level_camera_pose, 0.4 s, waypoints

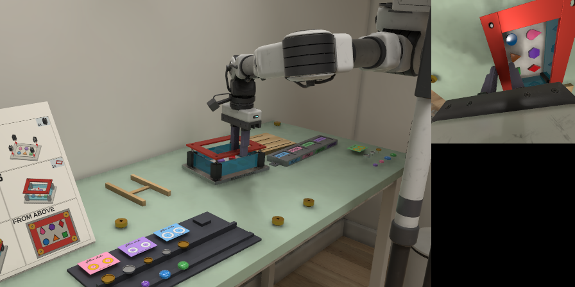R 76 423 1218, -1 100 0, -62 0 79, 26. Base. Camera 499, 1 32 95, 100 -3 0
R519606554499600500438500579026 B500500500

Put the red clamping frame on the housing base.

R519607554499600500438499579016
